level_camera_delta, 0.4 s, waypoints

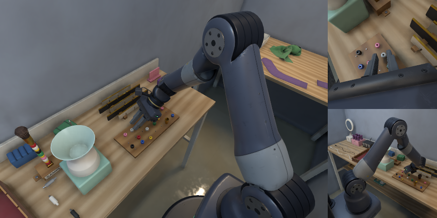R -73 605 462, -59 74 -31, -48 -1 88, 23. Base. Camera 659, 6 73 68, 100 -8 0

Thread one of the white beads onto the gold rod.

R489523495500500500500 B500500500
